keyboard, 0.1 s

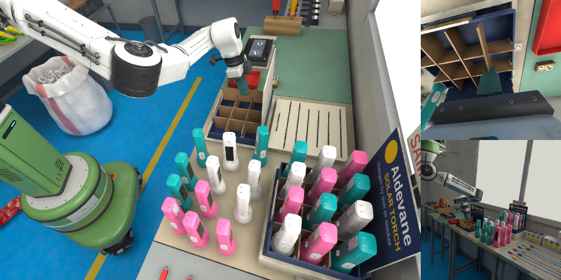R 67 557 668, 25 96 -8, 32 0 95, 2. Base. Camera 630, -8 78 62, 99 11 0

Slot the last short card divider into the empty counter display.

> a1 f1
